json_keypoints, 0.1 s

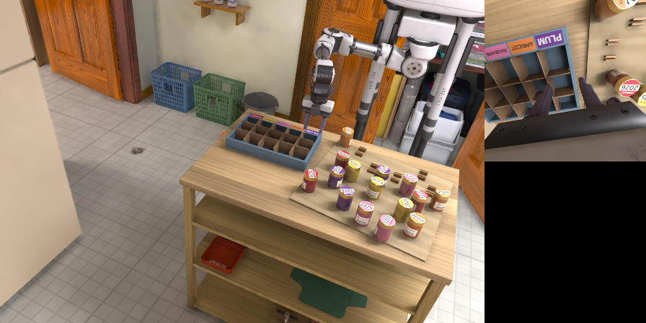R 658 -286 965, 0 0 -100, -2 100 0, 50. Base. Camera 1989 -33 1783, -74 -30 -60, -42 91 6
{"arm": {"points": [658.3, -285.5, 1084.9, 658.6, -320.9, 965.0, 657.2, -250.4, 964.9]}, "base": [0.0, 0.0, 0.000]}

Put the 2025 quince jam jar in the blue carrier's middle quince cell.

{"arm": {"points": [685.7, -232.3, 1093.0, 687.1, -275.7, 973.1, 683.8, -189.5, 972.9]}, "base": [0.0, -0.1, 0.000]}
